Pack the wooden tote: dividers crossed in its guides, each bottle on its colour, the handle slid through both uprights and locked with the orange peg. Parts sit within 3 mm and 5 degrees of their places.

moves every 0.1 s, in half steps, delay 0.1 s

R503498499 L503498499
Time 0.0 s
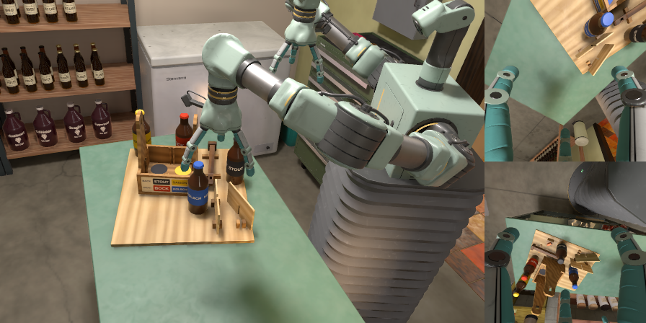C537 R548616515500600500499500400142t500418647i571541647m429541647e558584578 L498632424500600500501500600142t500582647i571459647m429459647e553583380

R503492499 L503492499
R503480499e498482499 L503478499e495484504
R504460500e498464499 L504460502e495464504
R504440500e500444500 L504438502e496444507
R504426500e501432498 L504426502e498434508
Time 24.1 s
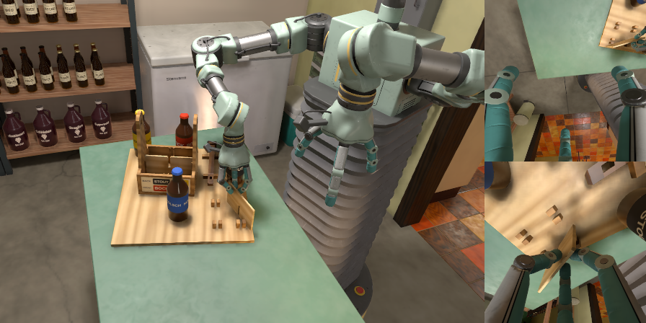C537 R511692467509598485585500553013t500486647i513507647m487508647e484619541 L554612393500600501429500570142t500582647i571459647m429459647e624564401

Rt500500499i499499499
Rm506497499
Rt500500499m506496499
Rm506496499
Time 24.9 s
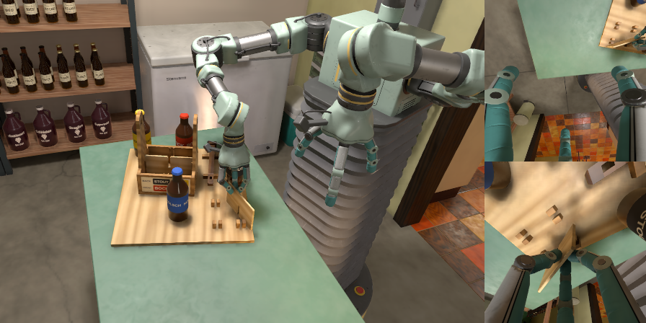C537 R511692467509598485585500553006t500486647i509505646m493505647e484619541 L554612393500600501429500570142t500582647i571459647m429459647e624564401

Ri472483474m531480469
R503488504t500527482
R503472504i472482473m530480470
R501450503
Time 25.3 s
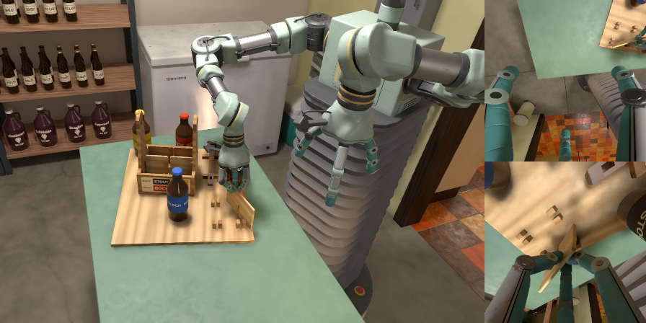C537 R511692467509598485585500553001t500489645i506505644m495505646e484619541 L554612393500600501429500570142t500582647i571459647m429459647e624564401

R499428502
R488406501
R472384501
R449372503500502500500
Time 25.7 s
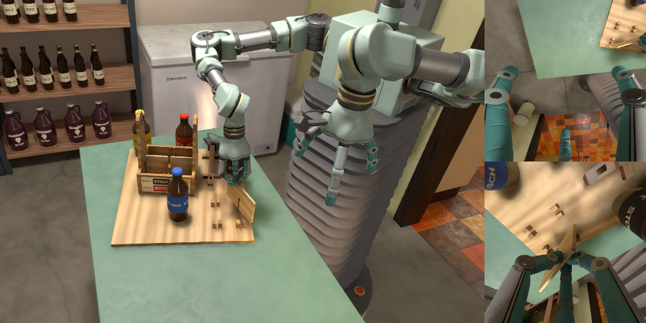C537 R511683467509598485585500553001t500489645i505505644m495505646e483614542 L554612393500600501429500570142t500582647i571459647m429459647e624564401

R429370506
R411376511
R398386519500502500500
R388398530500506500500
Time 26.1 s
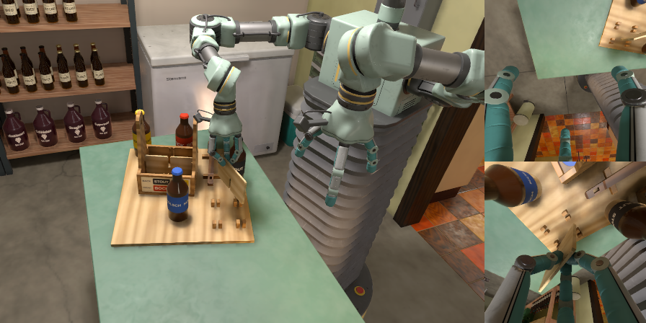C537 R501665467509598485585500552001t500489645i505504644m495505646e481602545 L554612393500600501429500570142t500582647i571459647m429459647e624564401

R382410541500508500500
R379424557500512500500
R379440573500516500500
R386464590502524501500
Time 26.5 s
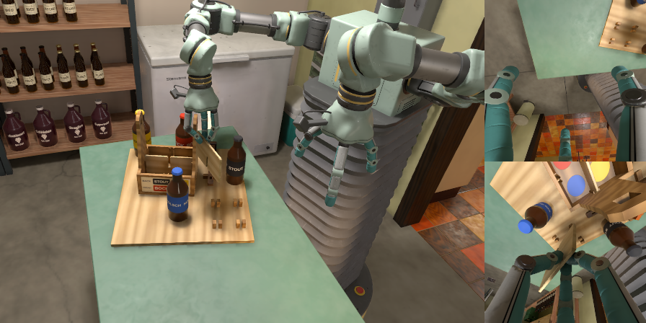C537 R484651472509598485587500549001t500489645i505504644m495505646e480593552 L554612393500600501429500570142t500582647i571459647m429459647e624564401

R397490604502530501500
R411520612502538501500
R425546616499542502500
R442566609499546502500
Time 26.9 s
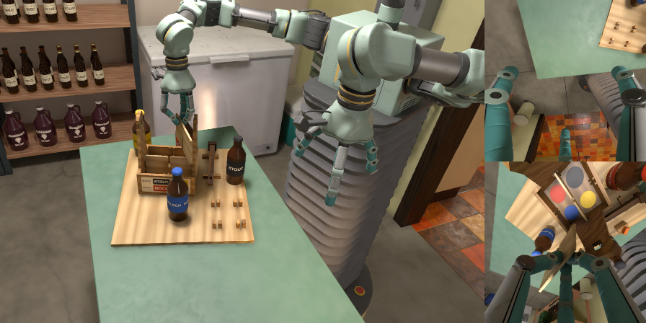C537 R467647486507599484593499536001t500489645i505504644m495505646e480591565 L554612393500600501429500570142t500582647i571459647m429459647e624564401

R458576595499546502500
R473574574500542500500
R485562551500536500500
R494544529500526500500
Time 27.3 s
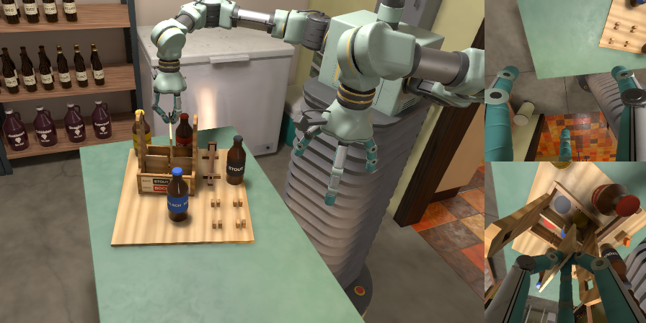C537 R459658501502598483599500513001t500489645i505504644m495505646e481598579 L554612393500600501429500570142t500582647i571459647m429459647e624564401

R500524513
R502510505m529479471
hold
hold
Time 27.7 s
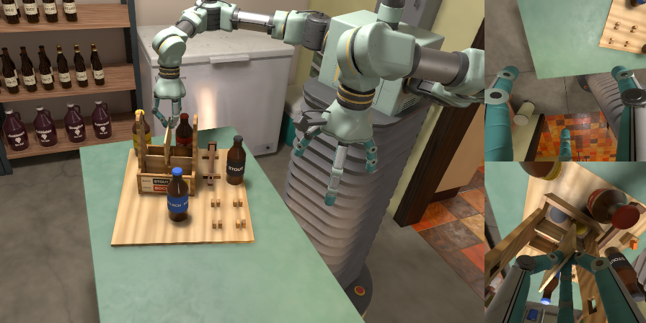C537 R458664505501598483600500502001t500489645i505504644m495504646e481601582 L554612393500600501429500570142t500582647i571459647m429459647e624564401

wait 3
R504496500
R505496498
hold
hold
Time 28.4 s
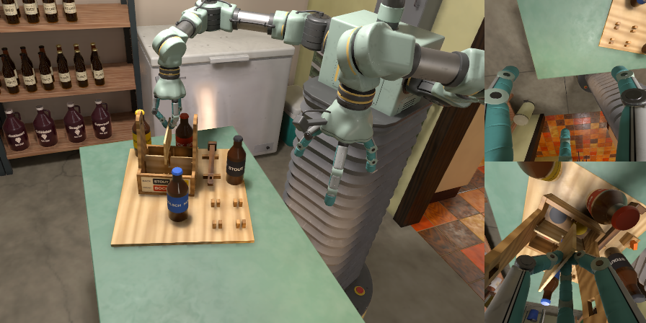C537 R458664505501598483600500502001t500489645i505504644m495504646e482601582 L554612393500600501429500570142t500582647i571459647m429459647e624564401

hold
hold
R504504500497502501500i471482472m529479472
R504512500495502502500
R506520501493502501500
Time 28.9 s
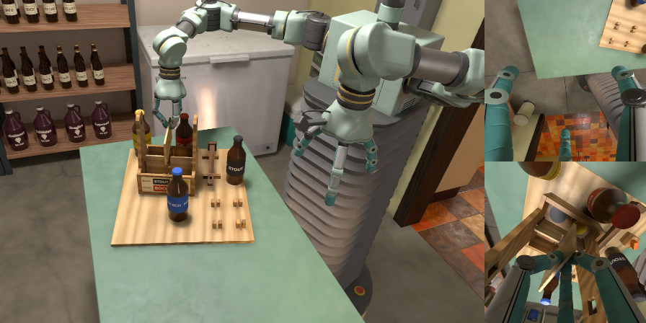C537 R458665505500598482600500502001t500489645i505504644m495504646e481601582 L554612393500600501429500570142t500582647i571459647m429459647e624564401

R504522500i472483474
R504524502
R502524501
R504526502
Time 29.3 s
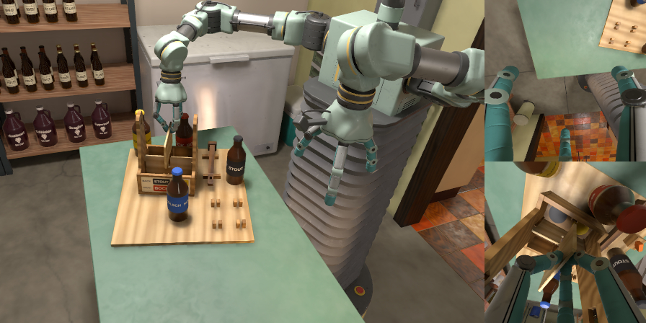C537 R458668505500598479600500501001t500489645i505505644m495504646e482604584 L554612393500600501429500570142t500582647i571459647m429459647e624564401

R504526500
R504524500
R503526499
R502530501
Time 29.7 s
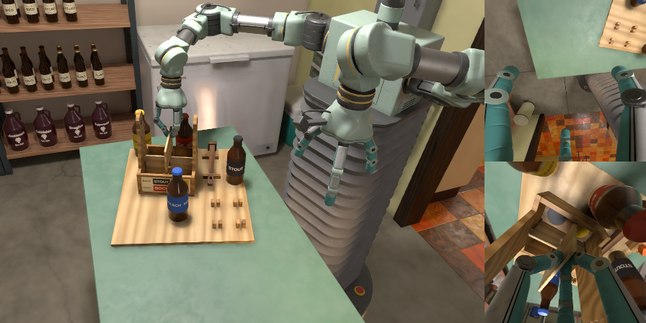C537 R458673505500598479600500501001t500489645i505505644m495504646e482606584 L554612393500600501429500570142t500582647i571459647m429459647e624564401

R502534501
R504544502
R504552500
R504558500
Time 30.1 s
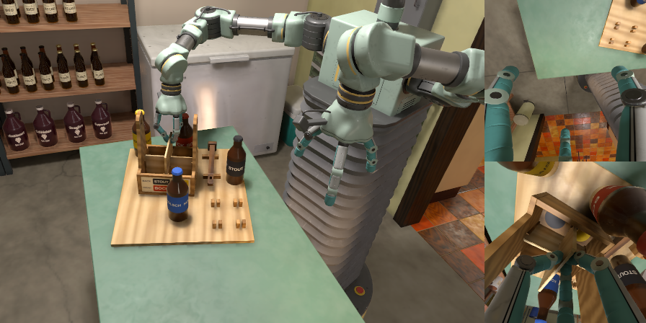C537 R458679505500598479600500501001t500489645i505505644m495504646e482608583 L554612393500600501429500570142t500582647i571459647m429459647e624564401

R503558499
R502550501
R502540501e500518487
R504524502e500510491
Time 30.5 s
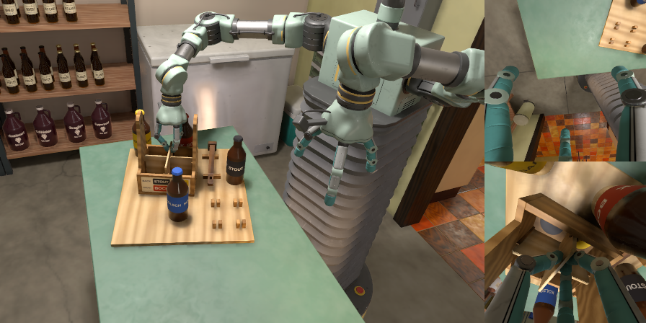C537 R458688505500598479600500501001t500489645i505505644m495504646e482613582 L554612393500600501429500570142t500582647i571459647m429459647e624564401

Re498502490
hold
hold
hold
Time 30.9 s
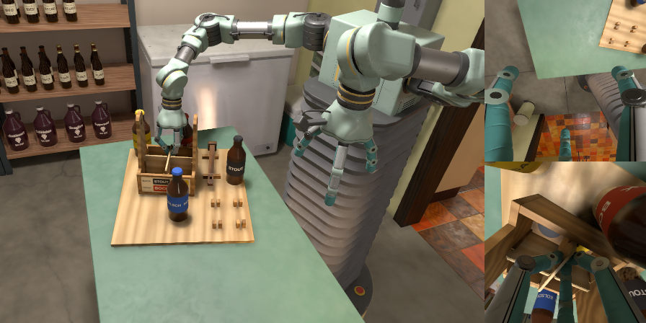C537 R458690505500598479600500501001t500489645i505505644m495504646e482613581 L554612393500600501429500570142t500582647i571459647m429459647e624563401

hold
Rt500514492i484490488m516488488
Rt500499500i499500500m501500500
Rt500498500i501501500m499501500
Rt500498500i502501500m498501500
Rt500497499i503501499m497501499
Rt500495500i506503501m492504500
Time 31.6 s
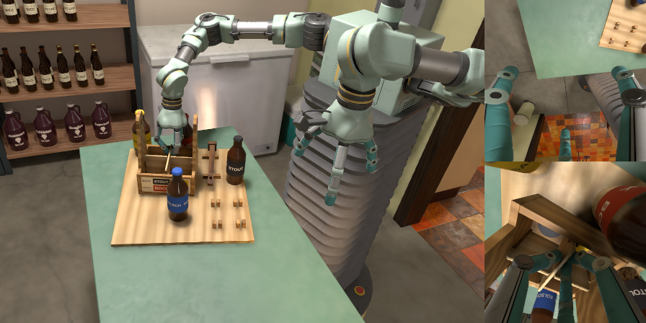C537 R458690505500598479600500501006t500486646i507506645m493506646e482613581 L554612393500600501429500570142t500582647i571459647m429459647e624563401

Rt500494500i507503501m491504500
Rt500497501i506503502
Rt500500501i505502502
Ri503501501
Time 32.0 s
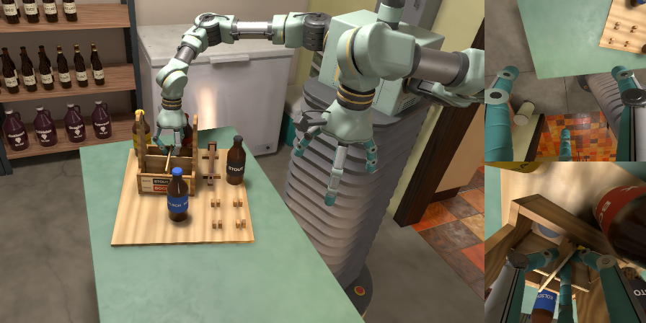C537 R458690505500598479600500501019t500480646i513509645m485509646e482613581 L554612393500600501429500570142t500582647i571459647m429459647e624563401

hold
hold
R500482500t500495500i504502500m496502500
R498468499500502500500t500489500i510505500m490505500
R500454500500506500500
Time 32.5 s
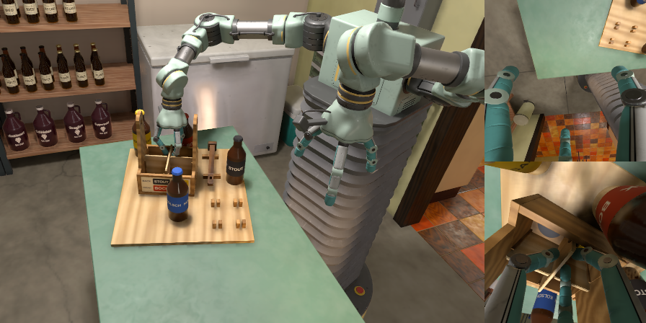C537 R458690505500598479600500501023t500481647i516510646m483510646e482613581 L554612393500600501429500570142t500582647i571459647m429459647e624563401

R502448501503512499500t500493500i507504500
R511438505506524496500
R520426510508534493500
R529418517511544492500
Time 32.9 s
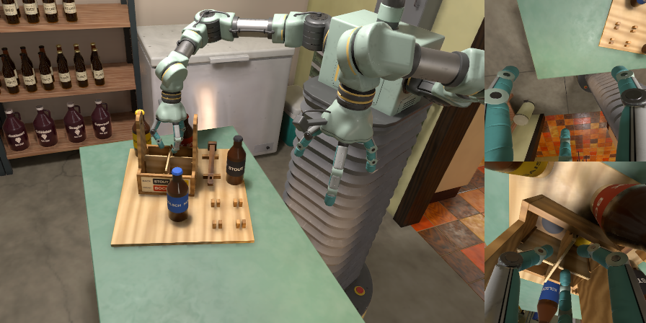C537 R458683505500598480600500496043t500470647i525515646m474515646e482610582 L554612393500600501429500570142t500582647i571459647m429459647e624563401

R535412527513548493500
R537412542513550493500
R534416556513550493500
R528428573513550493500
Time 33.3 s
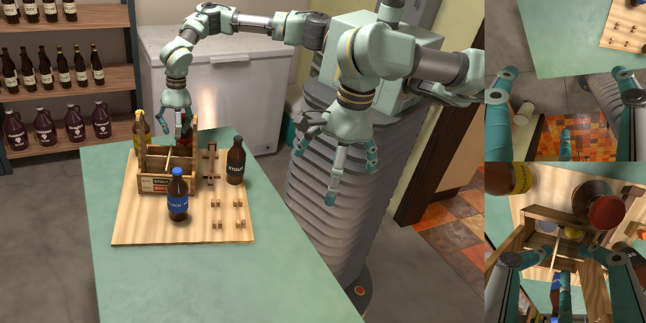C537 R462671508499599486596497473044t500470647i526515646m474515646e482604585 L554612393500600501429500570142t500582647i571459647m429459647e624563401

R521440581514550494500
R514460582514550494500
R506476575513550496500
R503492555513548497500
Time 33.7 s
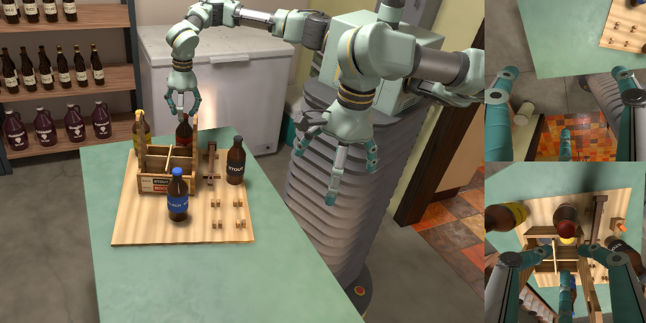C537 R466661520500600493585497448044t500470647i526515646m474515646e484600592 L554612393500600501429500570142t500582647i571459647m429459647e624563401

R501502537512542499500
R502504519509530500500
hold
hold
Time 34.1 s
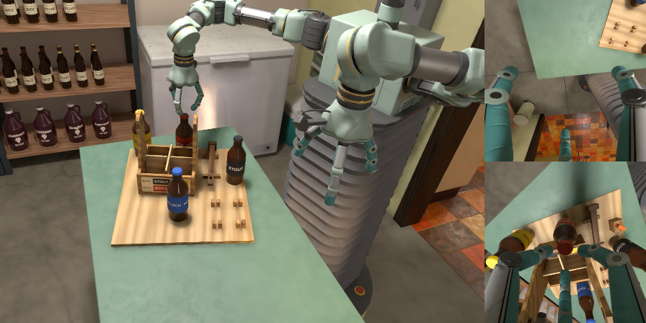C537 R466661527500600499571499430044t500470647i526515646m474515646e486600596 L554612393500600501429500570142t500582647i571459647m429459647e623563401

hold
hold
R504512502
R504528502500498500500
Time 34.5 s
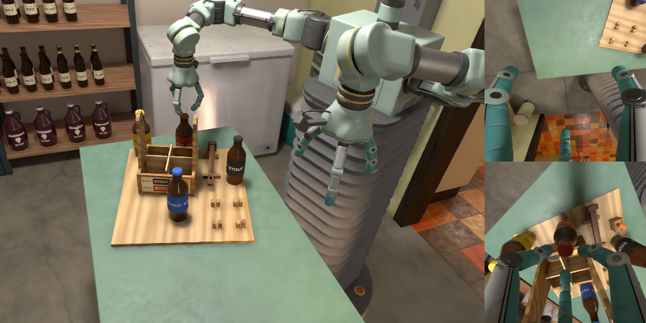C537 R466661527500600500569500428044t500470647i526515646m474515646e486600596 L554612393500600501429500570142t500582647i571459647m429459647e623563401

R504546502
R504554502
R504552500
R504542500
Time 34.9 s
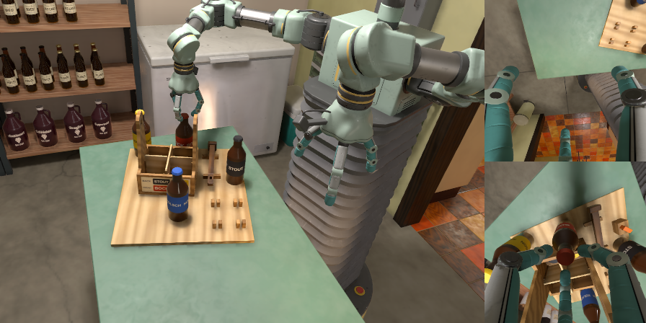C537 R466668527500600500570500428044t500470647i526515646m474515646e485602596 L554612393500600501429500570142t500582647i571459647m429459647e623563401

R504526500
hold
hold
hold
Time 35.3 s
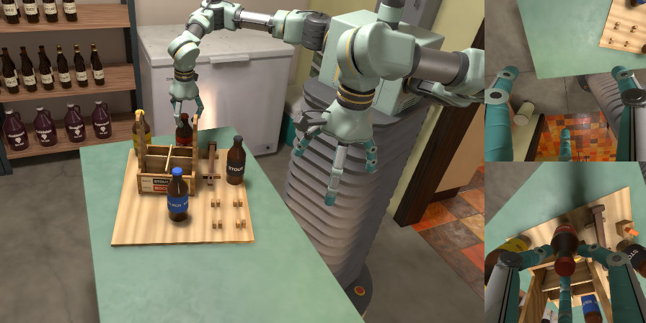C537 R466672527500600500570500428044t500470647i526515646m474515646e485604595 L554612393500600501429500570142t500582647i571459647m429459647e623563401

hold
Rt500505500i496498500m504498500
hold
Rt500505500i496498500
Rt500505500i496498500m504498500
Rt500505500i496498500m503498500
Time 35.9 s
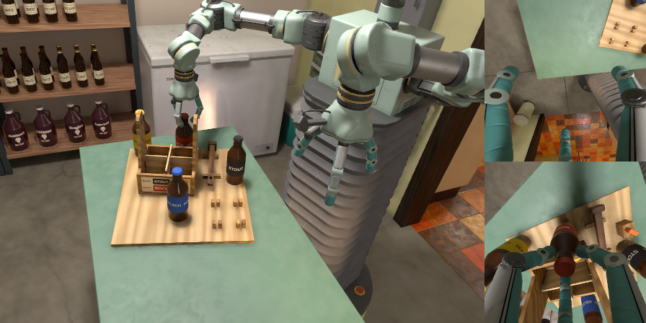C537 R466673527500600500570500428036t500475647i522513646m477513646e485604595 L554612393500600501429500570142t500582647i571459647m429459647e623563401

Rt500505500i496498500m503498500
Rt500505500i496497500m504498500
Rt500500499i496497500m504498500
Ri500499500m501499500
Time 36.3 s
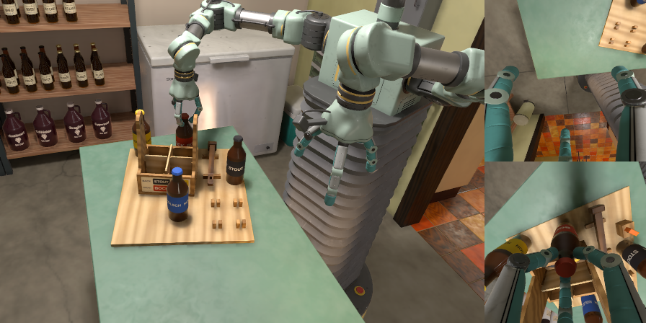C537 R466673527500600500570500428027t500480647i518511647m481511646e485604595 L554612393500600501429500570142t500582647i571459647m429459647e623563401

Rt500512495i487493493m512492494
R502496501t500523489i474485483m525485484
Rt500530483i466481473m534481474
hold
hold
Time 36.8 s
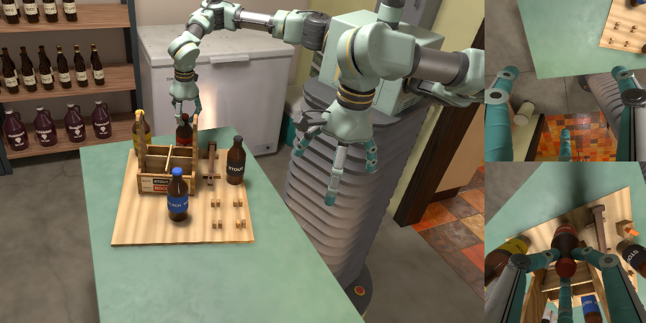C537 R466673528500600500570500428022t500483646i516510646m482511646e485605595 L554612393500600501429500570142t500582647i571459647m429459647e623563401

hold
Rt500526484
R504492500
R504490500
R504482500
R503470499
R501444503500506500500e497474496 Le493504501
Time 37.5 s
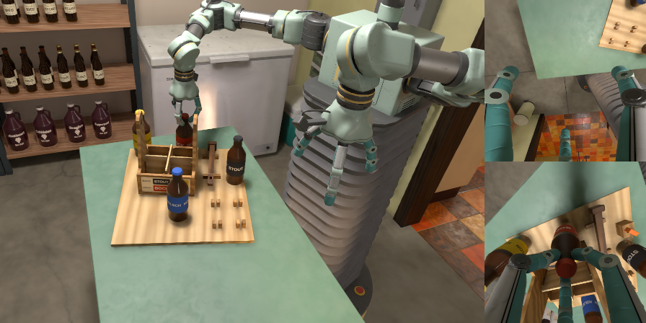C537 R466672528500600500570500428022t500483645i516510646m482511646e485604596 L554612393500600501429500570142t500582647i571459647m429459647e624563401

R496412507500514500500e500462500
R489384503500526500500e500450496
R482372495500536500500
R474378476500544500500
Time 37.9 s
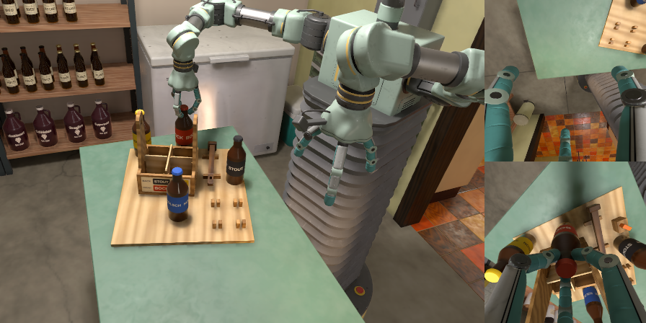C537 R465662528500600500566500425022t500483645i516510646m482511646e486600596 L554612393500600501429500570142t500582647i571459647m429459647e624564401

R467394450500550500500
R462412417500550500500
R458436389500550500500
R458456368500550500500
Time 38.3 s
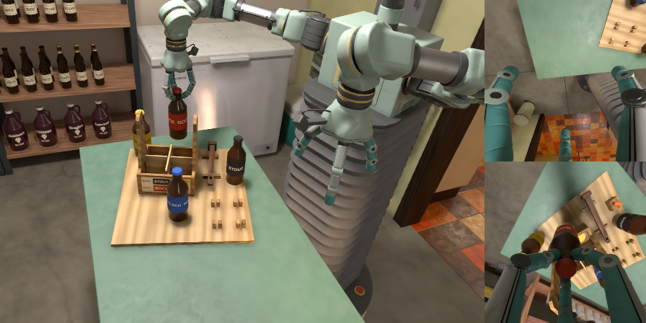C537 R460646523500600500546500411022t500483645i516510645m482511646e484593589 L554612393500600500429500570142t500582647i571459647m429459647e623564402

R459476357500548500500i468481475m534482474
R463490357500544500500
R468500369499540502500
R475506391499534502500
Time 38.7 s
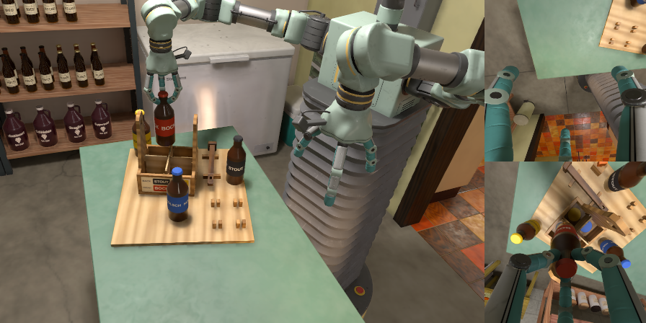C537 R453642502501600500522500402022t500483645i516510646m482511646e480590568 L553612393500600501429500570142t500582647i571459647m429459647e623564402

R482512417499530502500
R489510447499522502500
R495506470
hold
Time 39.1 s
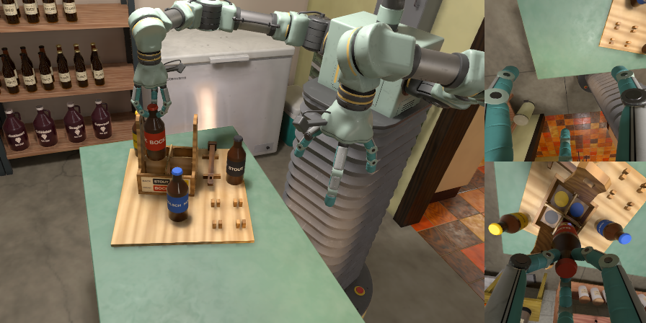C537 R449644487501600500505500400022t500483645i516510646m482511646e481591551 L554612393500600501429500570142t500582647i571459647m429459647e624564402

hold
Ri467482475
hold
hold
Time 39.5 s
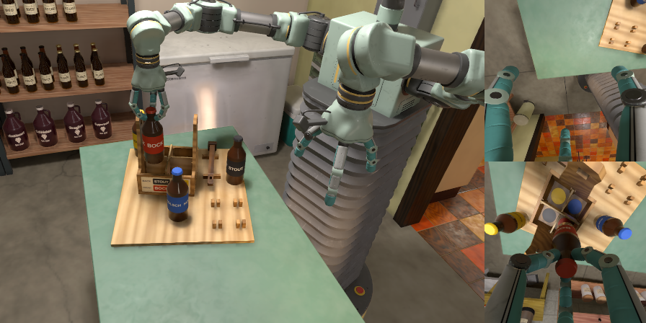C537 R448644486500600500502500400022t500483645i516510646m482511646e481592549 L554612393500600501429500570142t500582647i571459647m429459647e624564402

R503504504
R502516505499500502500
R501532507
R502542505
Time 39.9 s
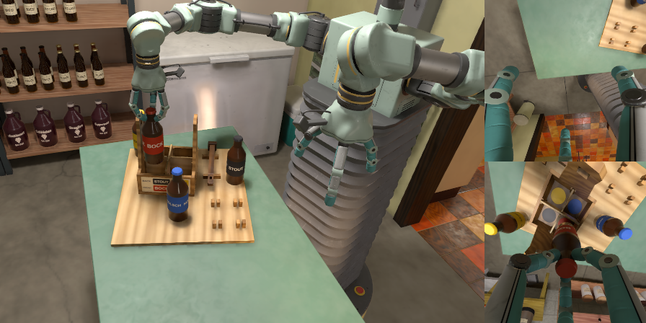C537 R448645486500600500503500400022t500483645i516510646m482511646e481592549 L554612393500600501429500570142t500582647i571459647m429459647e624564402

R503554504
R503564504
R504570502
R504572502
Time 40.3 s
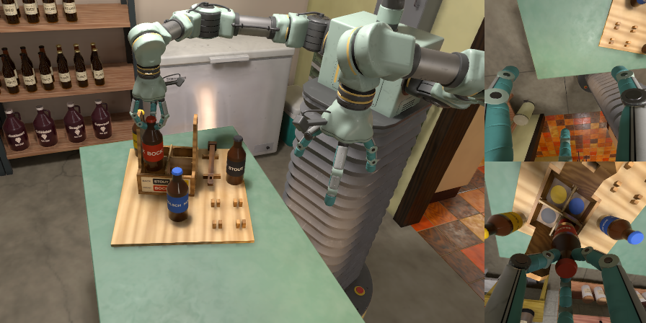C537 R448654486499600499503499400022t500483645i516510646m482511646e480597550 L554612393500600501429500570142t500582647i571459647m429459647e624564402

R504568502
R502560501
R502546501
R502532501
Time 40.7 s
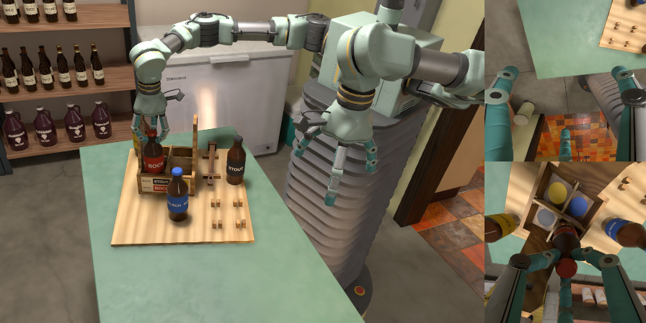C537 R448665486500600499503499400022t500483645i516510646m482511646e480604550 L554612393500600501429500570142t500582647i571459647m429459647e624564402

R504518502i467483476
hold
hold
hold
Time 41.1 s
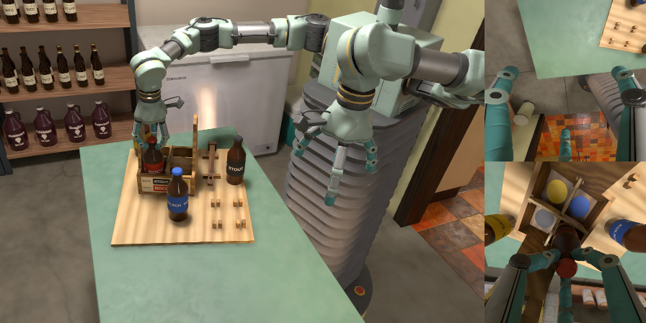C537 R447670486500600499503499400022t500483645i516510646m482511646e480607550 L554612393500600501429500570142t500582647i571459647m429459647e624564402

hold
R504496502t500514493i482490490m519490489
Rt500499500i499500500m501500500
Rt500498500i501501500m499501500
Rt500497500i502501500m498501500
Rt500497500i503502500m498502500
